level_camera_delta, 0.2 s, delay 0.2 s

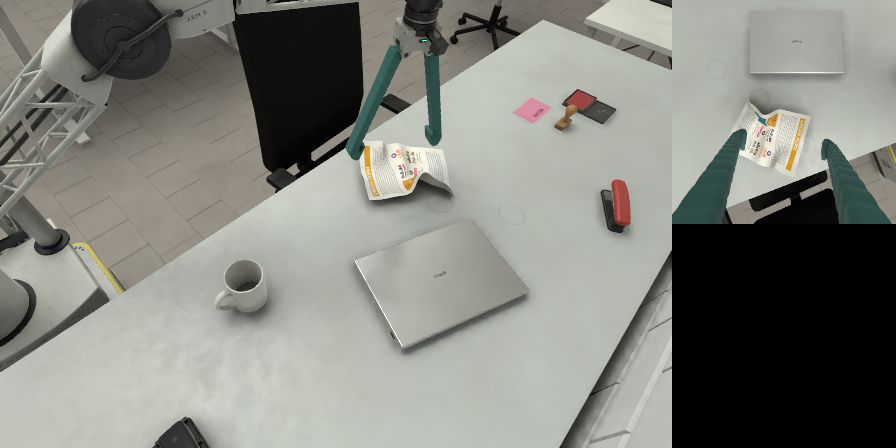R 172 661 765, 0 100 0, -96 -1 -30, 190. Camera 1535, 3 79 61, 100 -4 0

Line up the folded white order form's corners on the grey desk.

R525525506500512500495
